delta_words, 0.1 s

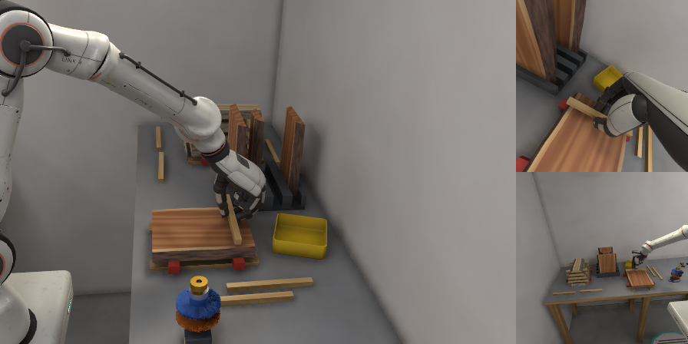R -14 648 1091, -15 98 13, 97 13 20, 12, tips 21 48 176, 34 82 178, 9 82 177, -15 61 80, -32 59 73. Base. Camera 741, 3 44 90, 100 -8 0

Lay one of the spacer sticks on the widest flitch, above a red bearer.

R down 9 tipaway 0 close 12t501506499i500496498m499497499r500500499l501500500 B500500500
